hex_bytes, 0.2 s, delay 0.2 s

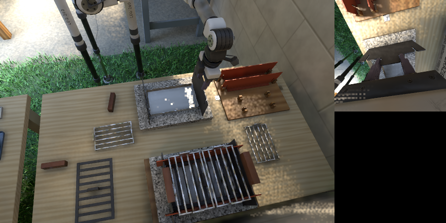R 164 678 464, -7 100 -1, 21 0 -98, 50. Base. Camera 824, 3 90 43, 100 -3 0

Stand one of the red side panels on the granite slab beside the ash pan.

7FF8017F2800800800671800800800
